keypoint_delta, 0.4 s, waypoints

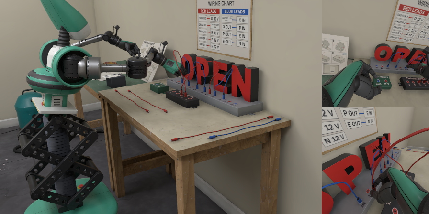R 107 442 1958, 49 72 49, 69 1 -72, 0, tips 15 36 124, 16 58 125, 7 45 63, -10 43 56, -22 42 51. L -175 344 2131, 46 70 -54, -76 -1 -65, 12, tips 15 -28 124, 15 -66 125, 6 -44 74, -10 -40 66, -21 -39 60. Base. Camera 578, -2 31 95, 100 6 0

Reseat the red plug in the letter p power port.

R509505508519501480510501484t501512496i502488496m500500500r500500500l500500500 L500501502496497494504498500t500501500i500500500m500500499r500500500l500500500 B500500500
